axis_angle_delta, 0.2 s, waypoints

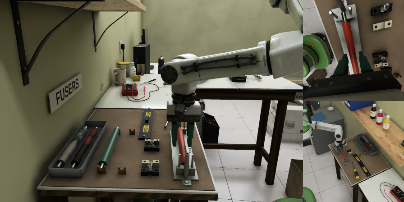R 654 179 48, 0 0 -100, 100 3 0, 34. Base. Camera 698 876 398, 7 -95 -31, -100 -7 0

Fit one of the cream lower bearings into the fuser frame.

position: 2.7 -1.7 1.2; rotation: -0.70 0.21 -0.68 0.2; gripper: 5.9
base: 0.0 0.0 0.0
